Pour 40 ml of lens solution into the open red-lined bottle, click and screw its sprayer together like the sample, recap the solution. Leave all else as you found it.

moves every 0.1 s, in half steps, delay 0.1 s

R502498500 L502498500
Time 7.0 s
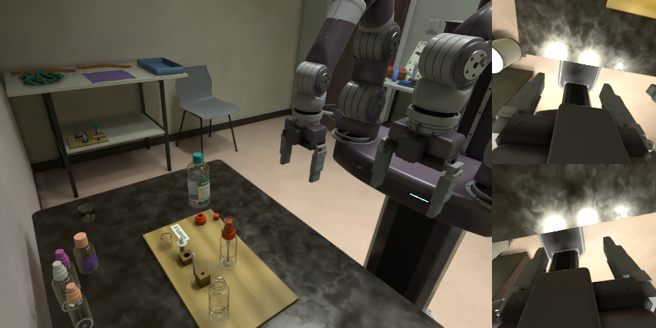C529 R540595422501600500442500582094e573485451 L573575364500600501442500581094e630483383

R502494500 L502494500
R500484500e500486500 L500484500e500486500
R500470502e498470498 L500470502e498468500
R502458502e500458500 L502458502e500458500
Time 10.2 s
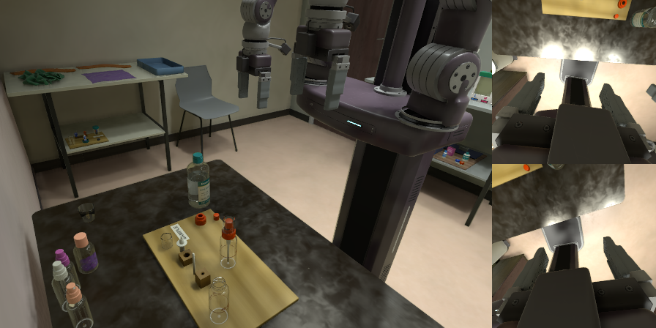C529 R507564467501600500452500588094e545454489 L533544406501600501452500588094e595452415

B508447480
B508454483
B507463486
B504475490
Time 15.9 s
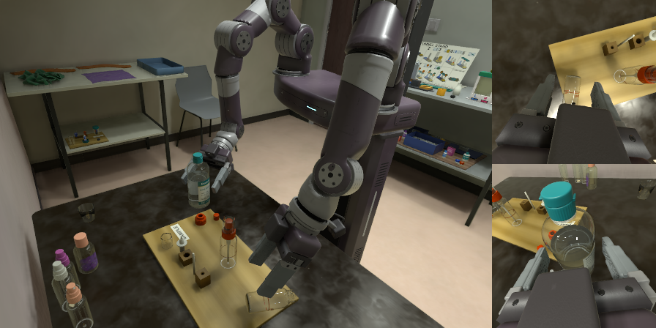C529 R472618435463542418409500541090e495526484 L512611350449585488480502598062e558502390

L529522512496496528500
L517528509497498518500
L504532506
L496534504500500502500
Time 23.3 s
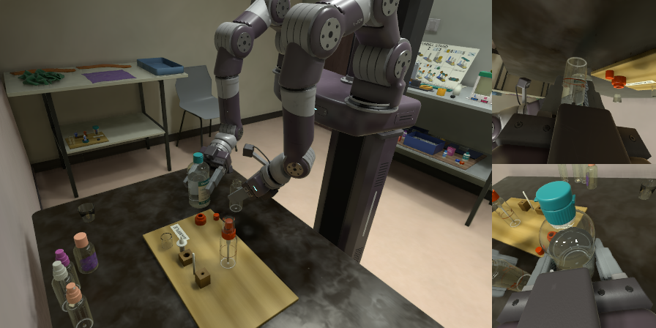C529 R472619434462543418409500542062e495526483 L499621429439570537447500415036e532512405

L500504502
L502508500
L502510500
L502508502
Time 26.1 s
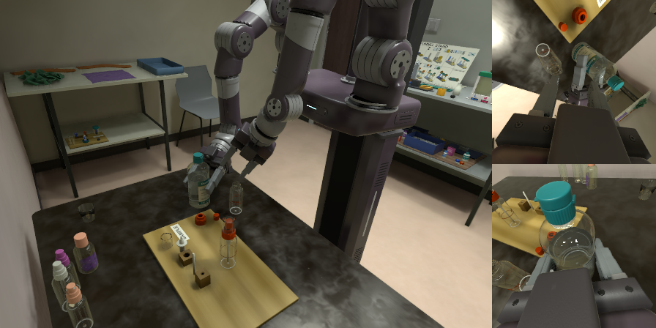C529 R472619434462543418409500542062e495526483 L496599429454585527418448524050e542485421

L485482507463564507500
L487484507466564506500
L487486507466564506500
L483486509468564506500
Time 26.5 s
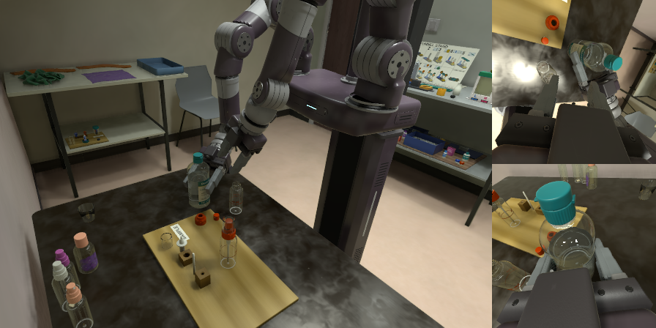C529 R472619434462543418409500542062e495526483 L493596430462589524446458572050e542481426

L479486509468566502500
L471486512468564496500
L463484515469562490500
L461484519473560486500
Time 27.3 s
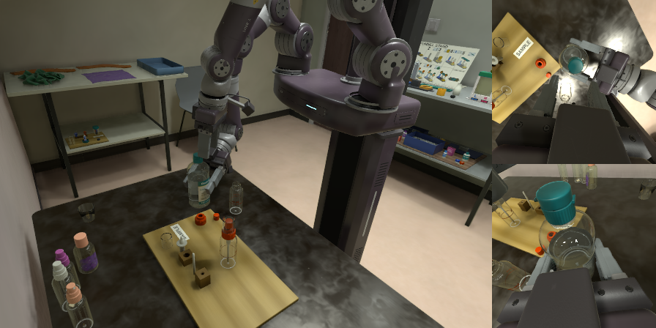C529 R471619434462543418409500542062e495526483 L479591436490599508534496594050e525476435

L481488507486574493500
L483492507488568493500
L486496505492558495500
L492500503496542496500
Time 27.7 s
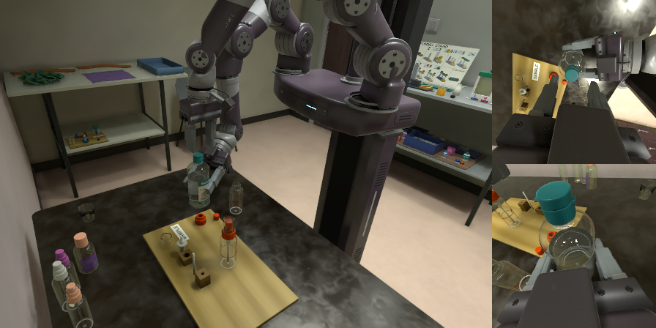C529 R471619434462543418409500542062e495526483 L475589437498600502577500564050e522478438

L496502502498524498500
L500502502498510500500
hold
L502498500500500500500
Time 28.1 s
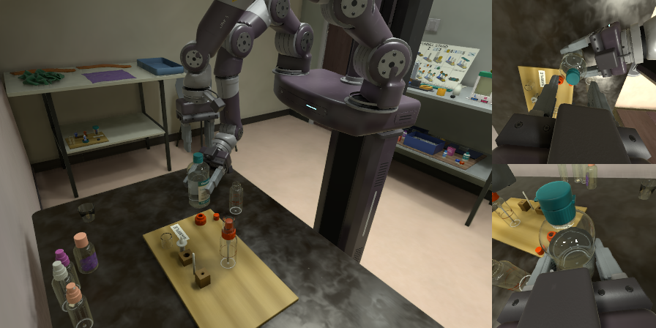C529 R471619434462543418409500542062e495526483 L474590438500600500587500550050e521480439

hold
hold
L502504502
L502512500
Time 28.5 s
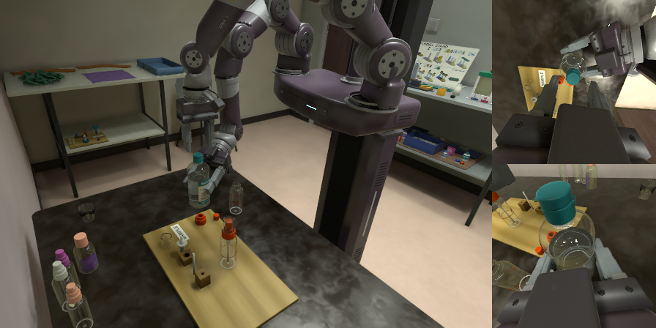C529 R471619434462543418409500542062e495526483 L474590437500600500587500550050e521480439

L500522498
L500532498
L500530500
L500520500
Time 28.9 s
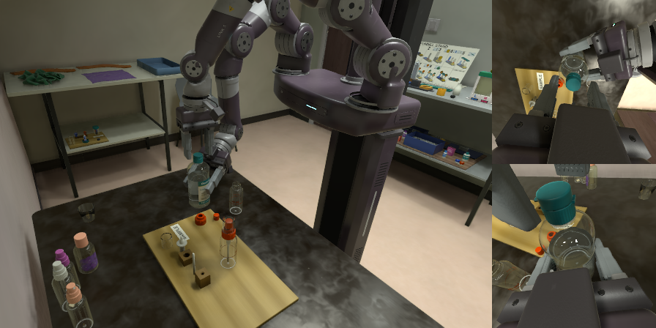C529 R471619434462543418409500542062e495526483 L474596437500600500586499550050e518483439

L502512500
hold
hold
L502496500500500500460
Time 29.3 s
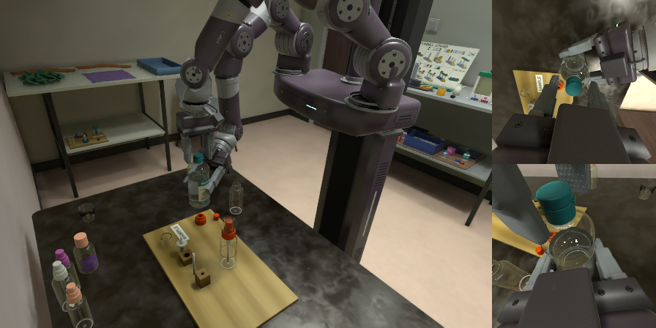C529 R471619434462543418409500542062e495526483 L473598437500600500586500550050e517486439

L502498500500500500460
L502498500500500500465
hold
hold
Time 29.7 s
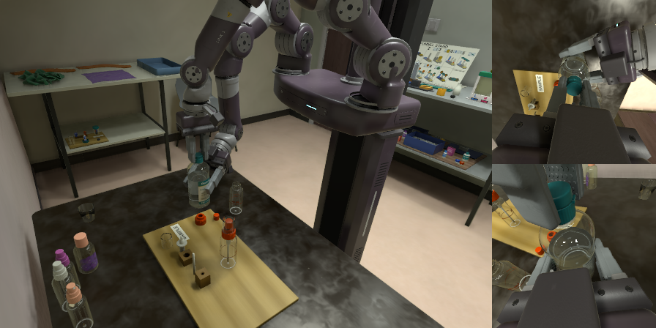C529 R471619434462543418409500542062e495526483 L473598437500600500586500550026e517486439

hold
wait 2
L502498500500498500500
L502498500500484500500
L502498500500464500500
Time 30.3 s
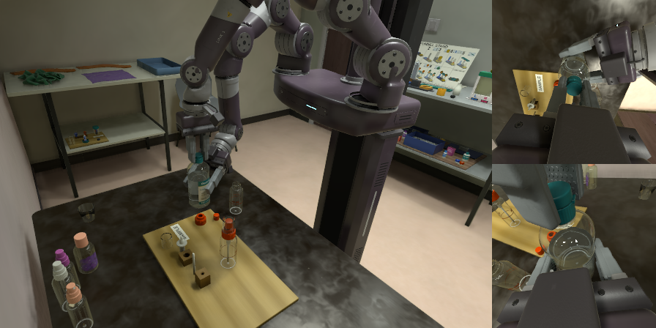C529 R471619434462543418409500542062e495526483 L473598437500600500585499552026e517486439

L502496500500438500500
L500496500500414500500
L500496500500402500500
L502494500500400502500
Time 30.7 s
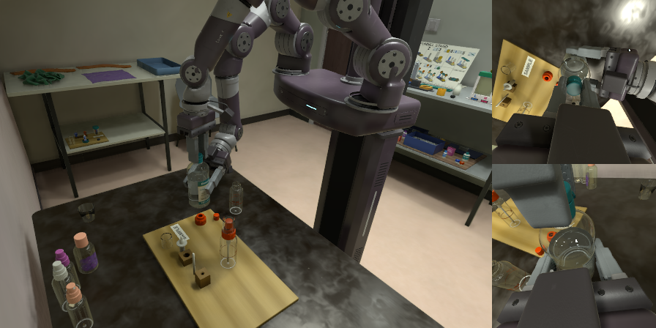C529 R471619434462543418409500542062e495526483 L473598437501600500547499588026e517486439

L502494500500400502500
L502494500500402500500
L500494500500400500500
L500496500500400502500
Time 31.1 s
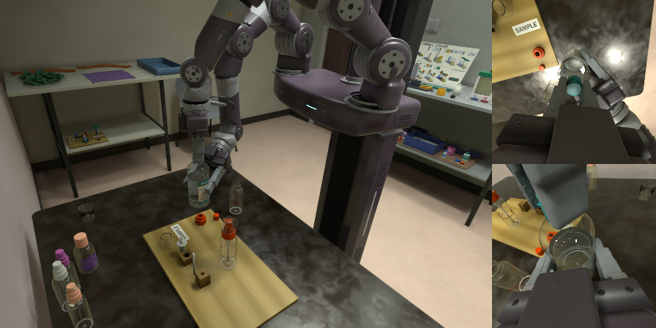C529 R471619434462543418409500542062e495526483 L474597437501600501474500596026e517485439

L500496498498400502500
L502494498498400500500
L502494498500400500500
R502500502 L502496498500400502500
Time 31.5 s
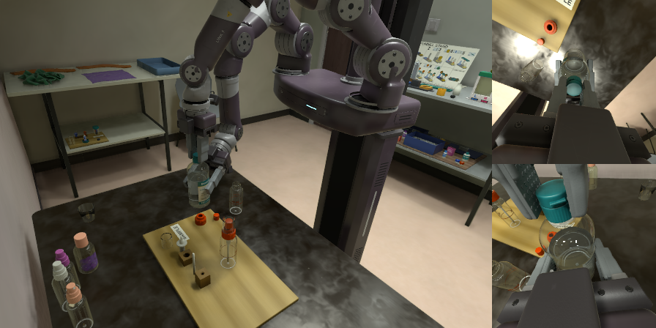C529 R471619434462543418409499542062e495526483 L473597437501600501414500551026e517486439

L502496498498400502500
L502496500498400500500
L502496500500400500500
L502496498500400502500
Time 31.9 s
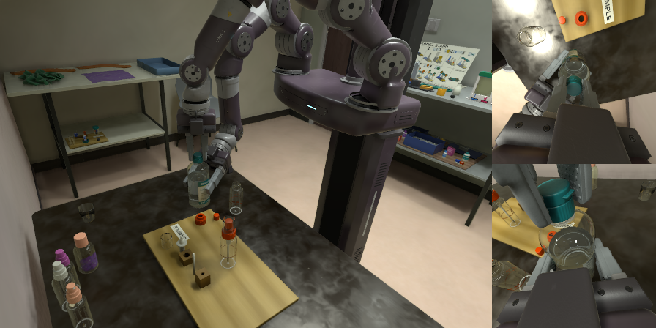C529 R472619434462542418409499541062e495526483 L473597437501600500403501478026e517486439

L504494498500400502500
L504494498500400502500
L502496500500400500500
L502496500500402500500
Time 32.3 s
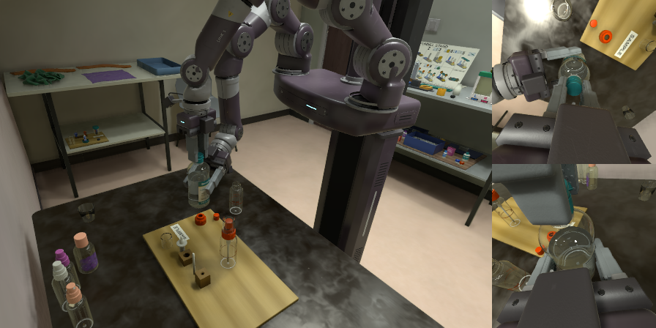C529 R472619434462542418409499541062e495526483 L473597437500600501445501416026e518485438

L504496500498430500500
L504496500498470500500
hold
hold
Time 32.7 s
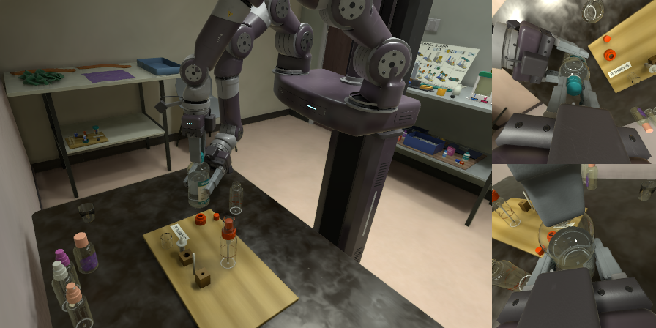C529 R472619434462542418409499541062e495526483 L473597437500600501484501401026e518485439

L504496498498502500515
hold
hold
L502498502
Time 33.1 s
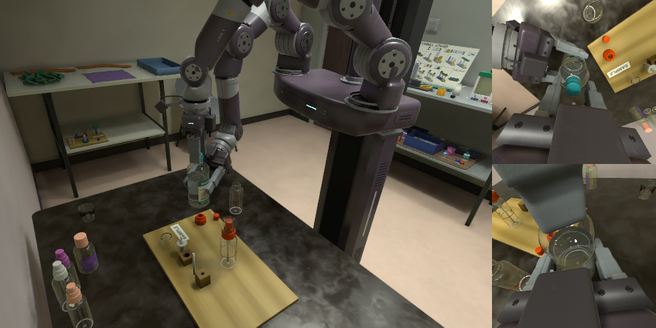C529 R471619434462542418409500542062e495526483 L474597437500600500484500401041e518485439

hold
hold
L502498500500506500500
L502500500500526500500
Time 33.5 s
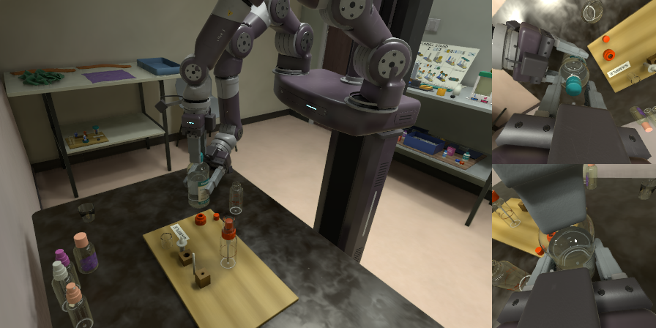C529 R471619434462542418409500542062e495526483 L473597437500600500483500402041e518485439

L502502500500552500500
L502502500500580500500
L502500500500598500500
L502498500500606500500
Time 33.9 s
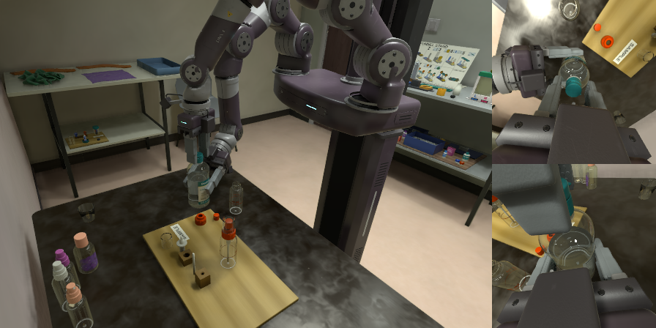C529 R471619434462542418409500542062e495526483 L473597437500600500440500420041e518486439

L502498500500608500500
L502498500500606500500
L500498500500606500500
L500498500500606500500
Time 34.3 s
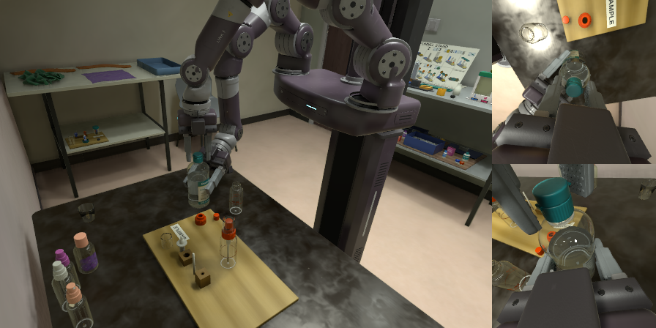C529 R471619434462542418409500542062e495526483 L473597437500600500401500488041e518486439

L502498500500606500500
L502498500498606500500
L502498502498604500500
L502498502500608500500
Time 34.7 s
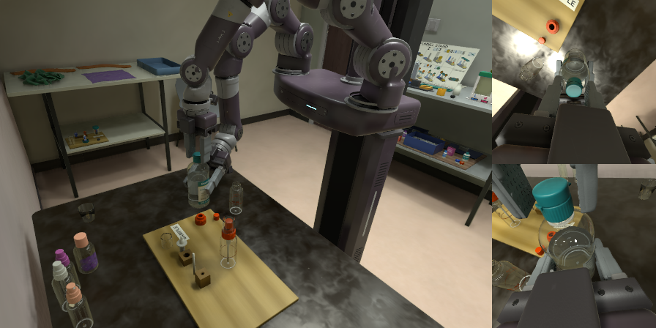C529 R471619434462542418409500542062e495526483 L473597437500600500423500564041e518486439

L502498500500606500500
L502498500500606500500
L502498500498606500500
L502498500498604500500
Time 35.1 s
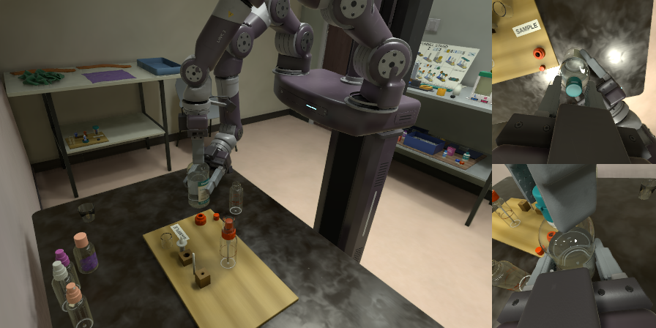C529 R471619434462542418409500542062e495526483 L473597437500600500493500600041e518486439

L502498502500606500500
L502498502500606500500
L502498500498606500500
L502498500498606500500
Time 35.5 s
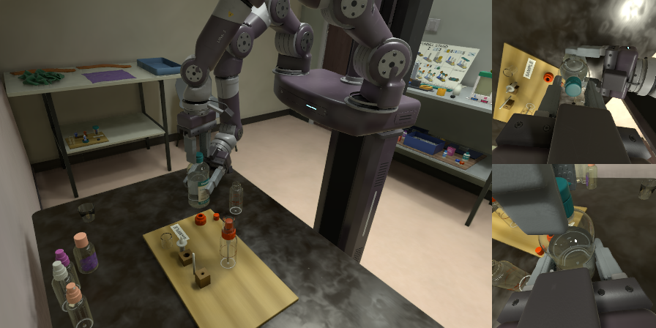C529 R471619434462542418409500542062e495526483 L473597437500600500567500574041e518486439

L502498500500606500500
L502498500500606500500
L502498500498606500500
L502498500498606500500
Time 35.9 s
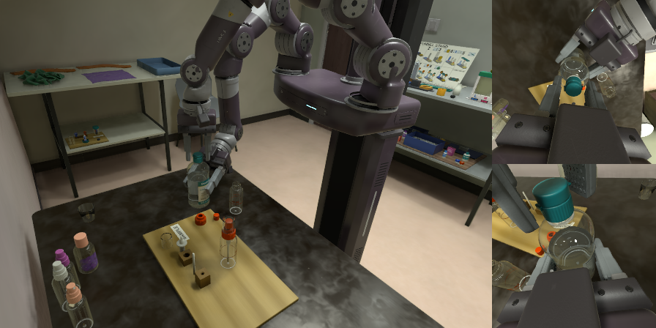C529 R471619434462542418409500542062e495526483 L473597437500600500600500503041e518486439

L502498500500608500500
L502500500500606500500
L502500500500604500500
L502498500498606500500
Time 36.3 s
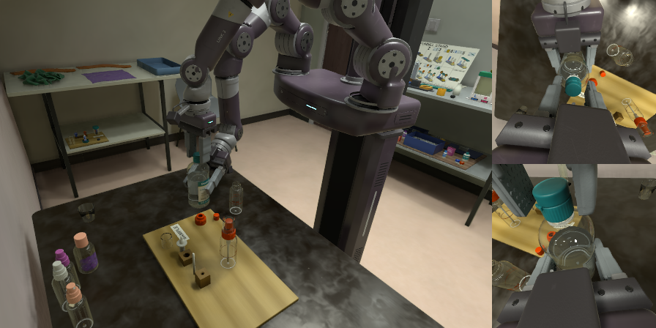C529 R471619434462542418409500542062e495526483 L473597437500600500571500429041e518486439

L502498500498592502500
L502498502500552500500
hold
hold
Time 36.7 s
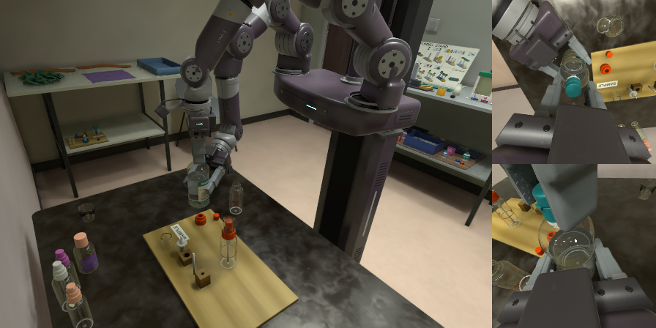C529 R471619434462542418409500542062e495526483 L474597437500600500525500403041e518486439

L502498500500500502460
hold
L502498500
hold
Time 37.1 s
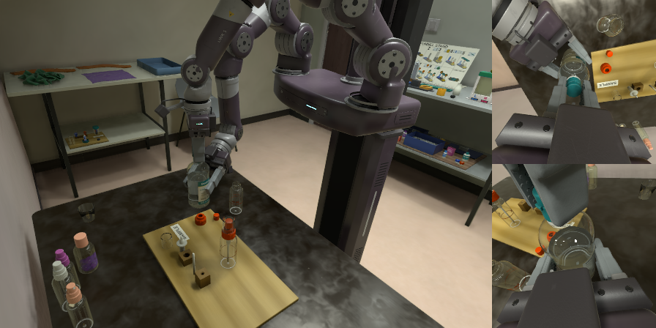C529 R471619434462542418409500542062e495526483 L474597437500600500524500403026e518486439

hold
hold
hold
hold
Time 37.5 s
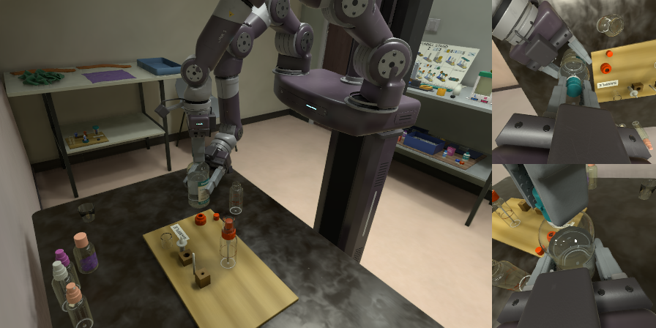C529 R471619434462542418409500542062e495526483 L474597437500600500524500403026e518486439

L502498500500498500500
L502498500500482500500
L502496500500462500500
L502496500500434500500
L502496500500408500500
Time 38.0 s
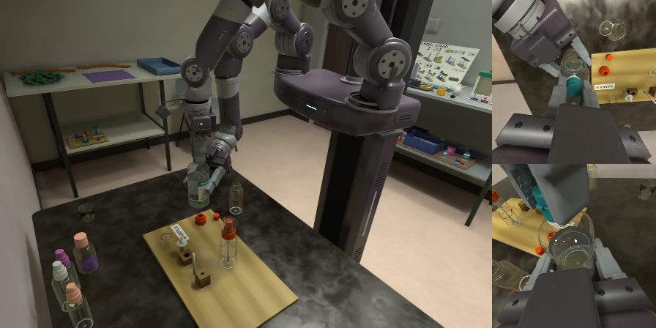C529 R471619434462543418409500542062e495526483 L474597437500600500538500407026e518486439

L502494500500396500500
L500494500500394500500
L500494500500394500500
L502494500500392500500
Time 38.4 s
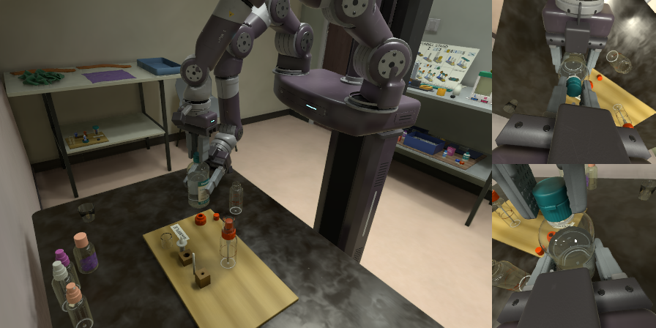C529 R471619434462542418409500542062e495526483 L474597437500600501591500458026e518486439

L502494500500392500500
R502500502500500500500 L502494500498392500500
L502494500498392500500
L502494500500392500500
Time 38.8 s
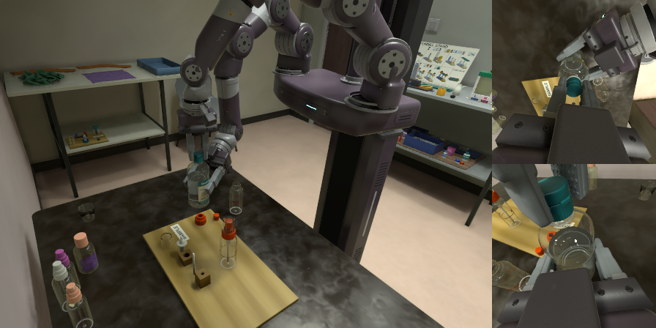C529 R471619434462542418409500542062e495526483 L473597437500600501592500538026e518486439

L502494500500392500500
L502494498500392500500
L502494498498394500500
L502494498498392500500
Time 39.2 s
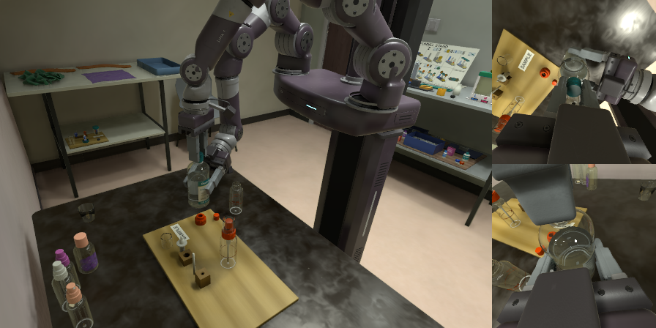C529 R471619434462542417409500541062e495526483 L473597437500600501534499594026e519486438

L502494500498392500500
L502494500498394500500
L502494498500392500500
L502494498500392500500
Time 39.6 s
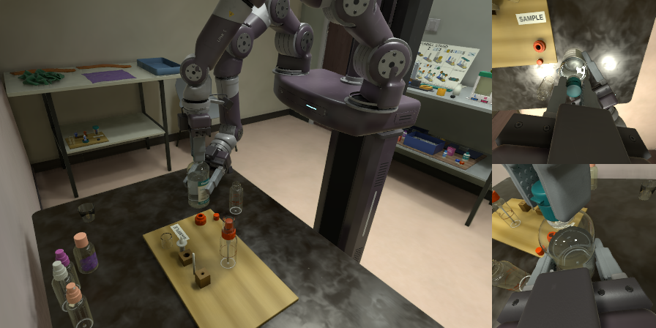C529 R471619434462542417409500541062e495526483 L473597437500600501455499589026e519486439

L504494498500392498500
L504494500498392498500
L504494500498394498500
L504494500500394500500
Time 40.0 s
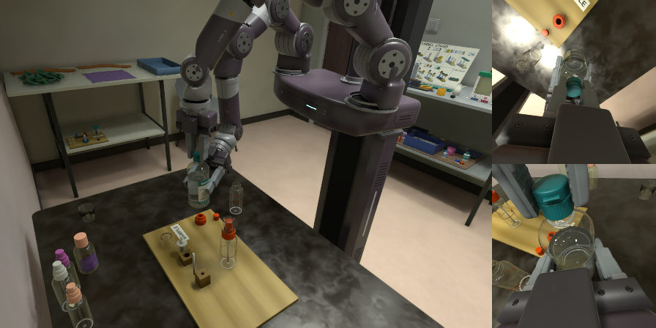C529 R471619434462542417409500541062e495526483 L473597437500600501404499527026e519486439

L504494500500392500500
L504494500500392498500
L502494500500392498500
L502494500500394498500
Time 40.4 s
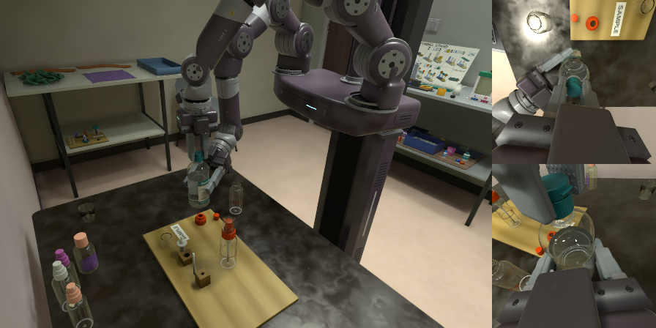C529 R472619434462542418409500542062e495526483 L473597437499600500414500448026e519486439

L502490500500426500500
R502498500 L504486500500468500500
L504480500
L502474500
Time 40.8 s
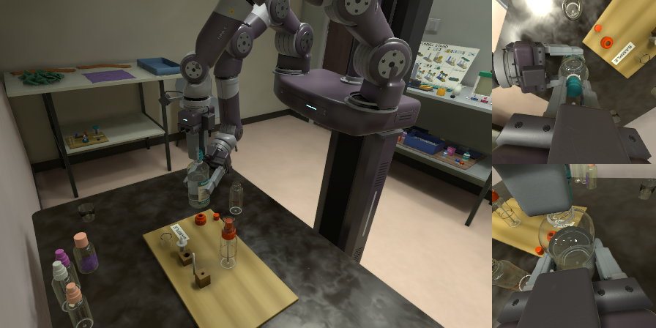C529 R471619434462542418409500542062e495526483 L473595437500600500453500412026e520485439

L502476500
L502482500
L502490500
hold
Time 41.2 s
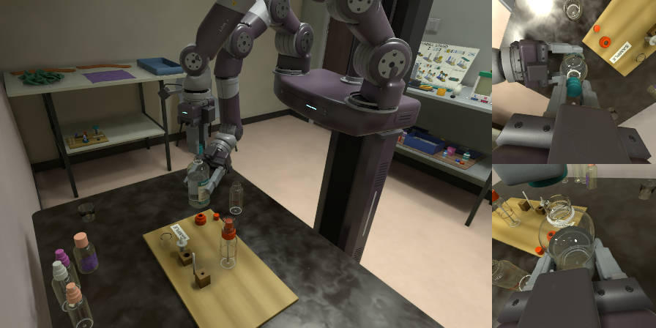C529 R471619434462542418409500542062e495526483 L473590437500600500453500412026e521482439

hold
R500498500500500500492 L504498500500506500500
L508498499500514500500
L514500495500530500500
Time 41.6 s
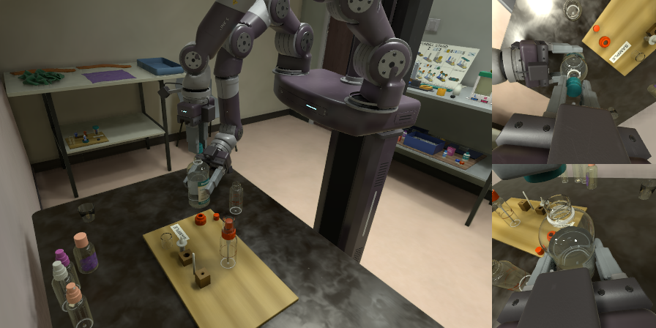C529 R471619434462543418409500542062e495526483 L474590437500600500452500412026e522482439

L523504492500544500500
L529504490500558500500
R502496500 L531504488500568500500
R502492500500500502500 L533506486498570500500
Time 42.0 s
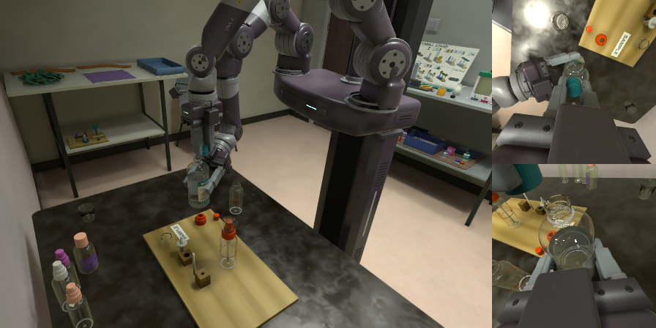C529 R471619434462542418409500541061e495526483 L478591435500600500426500433026e523480438

R502486500502498504500 L535506486498572500500
R504482500505494510500 L535504486500574500500
R504482498509490517500 L535504486500572498500
R504488498513486521500 L537506487498572498500
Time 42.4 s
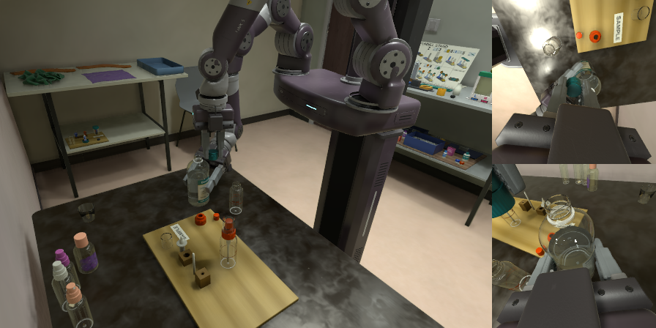C529 R472617434462543418408496540061e495524483 L485592432500600500402500481026e526478436

R502492496516484527500 L535506486498574500500
R502496498516482529500 L535506486500574500500
R504498498516482529500 L537504487500572500500
R504498496518482529500 L543508483500572498500
